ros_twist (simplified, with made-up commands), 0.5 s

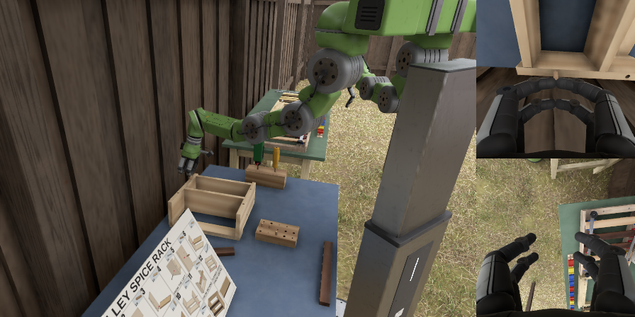R 577 -446 344, 6 -1 -100, 80 59 4, 60, tips 19 -38 146, 18 38 147, -18 38 146, -18 -38 147. L 628 396 130, 11 20 -97, -70 71 7, 0, tips 18 7 131, 18 -7 131, -18 -7 131, -18 7 131. Base. Camera -500 873 790, 75 -49 -43, -54 -84 3

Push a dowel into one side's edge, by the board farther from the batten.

right_twist: {linear: {x: -0.001, y: -0.001, z: 0.000}, angular: {x: 0.00, y: 0.00, z: 0.00}}
right_gripper: {position: 0.060}
right_thumb: {thumb_x: 0.000, thumb_y: 0.000, thumb_z: 0.000}
right_index: {index_x: 0.000, index_y: 0.000, index_z: 0.000}
right_middle: {middle_x: 0.000, middle_y: 0.000, middle_z: 0.000}
right_ring: {ring_x: 0.000, ring_y: 0.000, ring_z: 0.000}
left_twist: {linear: {x: -0.004, y: 0.002, z: -0.062}, angular: {x: 0.00, y: 0.00, z: 0.00}}
left_gripper: {position: 0.000}
left_thumb: {thumb_x: 0.000, thumb_y: -0.037, thumb_z: -0.035}
left_index: {index_x: 0.000, index_y: 0.056, index_z: -0.055}
left_middle: {middle_x: 0.000, middle_y: 0.055, middle_z: -0.058}
left_ring: {ring_x: 0.000, ring_y: -0.055, ring_z: -0.056}
cmd_vel: {linear: {x: 0.000, y: 0.000}, angular: {z: 0.000}}
